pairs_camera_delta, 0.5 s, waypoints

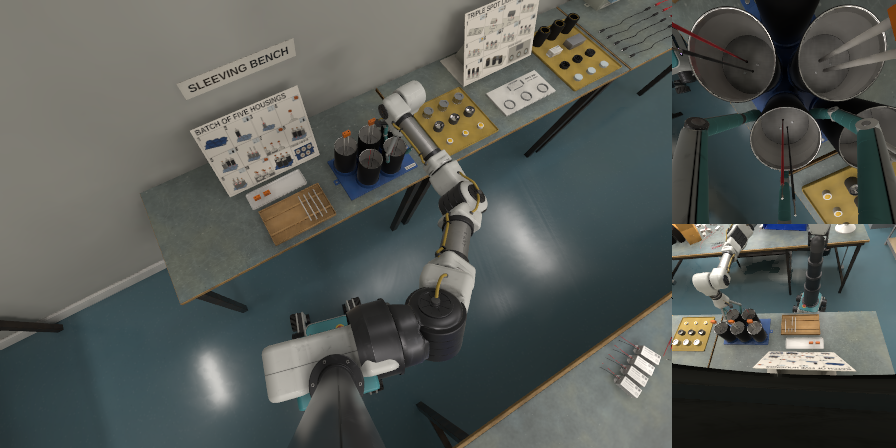R 226 -282 1217, 0 36 93, 51 -80 31, 83, tips 0 -45 199, 43 26 199, -41 25 199. Base. Camera 1158, 0 -36 -93

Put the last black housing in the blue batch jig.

position x=+0 y=+0 z=+0 rotation rx=+0.1 ry=+0.0 rz=+0.0 grip=+11 thumb thumb_x=+0 thumb_y=-8 thumb_z=+1 index index_x=+6 index_y=+4 index_z=+0 middle middle_x=-6 middle_y=+3 middle_z=+0 | base forward=+0 left=+0 turn_left=+0.0
